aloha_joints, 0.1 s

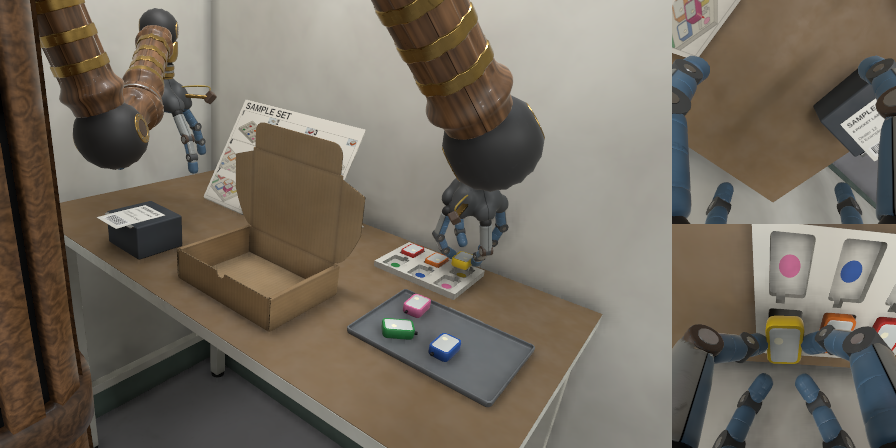R joints 37 39 -71 70 31 -74 -22, 788 -225 862, 24 1 -97, 63 76 16, 49, tips 0 -37 178, 37 1 178, 0 32 177, -32 0 177. L joints -51 17 89 117 -19 -115 43, 476 439 967, 0 0 -100, 0 -100 0, 195, tips 0 110 179, 110 0 179, 0 -110 179, -110 0 179. Torso joints 560. Base. Camera -220 -588 1319, 75 54 -38, 61 -78 9
[-0.893, 0.295, 1.560, 2.033, -0.327, -2.014, 0.759, 1.00, 0.000, 0.110, 0.179, 0.110, 0.000, 0.179, 0.000, -0.110, 0.179, -0.110, 0.000, 0.179, 0.644, 0.684, -1.235, 1.228, 0.540, -1.284, -0.387, 0.25, 0.000, -0.037, 0.178, 0.037, 0.001, 0.178, 0.000, 0.032, 0.177, -0.032, 0.000, 0.177, 0.560, 0.000, 0.000, 0.000]

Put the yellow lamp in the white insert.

[-0.893, 0.295, 1.561, 2.034, -0.327, -2.014, 0.759, 1.00, 0.000, 0.110, 0.179, 0.110, 0.000, 0.179, 0.000, -0.110, 0.179, -0.110, 0.000, 0.179, 0.646, 0.684, -1.236, 1.229, 0.540, -1.284, -0.389, 0.16, 0.000, -0.031, 0.176, 0.030, -0.002, 0.175, 0.000, 0.029, 0.176, -0.029, 0.000, 0.176, 0.560, 0.000, 0.000, 0.000]
